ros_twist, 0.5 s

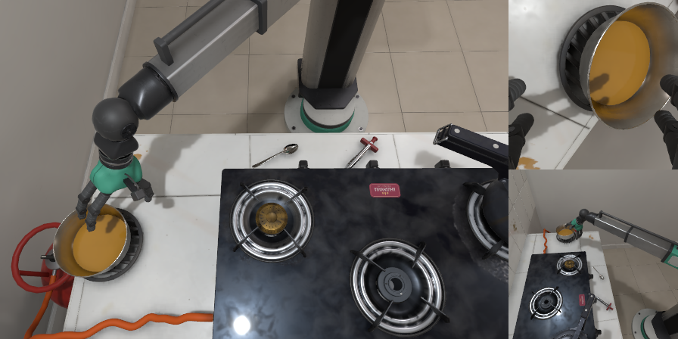R 817 -677 115, 36 -32 -88, 61 -63 48, 119, tips 18 -68 147, 18 68 147, -18 68 147, -18 -67 147. Camera 1014 -342 785, -39 -4 -92, -1 100 -4

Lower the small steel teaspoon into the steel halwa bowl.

twist: {linear: {x: -0.113, y: 0.105, z: -0.010}, angular: {x: 0.26, y: -0.12, z: -0.65}}
gripper: {position: 0.087}
thumb: {thumb_x: 0.000, thumb_y: 0.015, thumb_z: 0.001}
index: {index_x: 0.000, index_y: -0.030, index_z: 0.000}
middle: {middle_x: 0.000, middle_y: -0.032, middle_z: 0.000}
ring: {ring_x: 0.000, ring_y: 0.033, ring_z: 0.000}
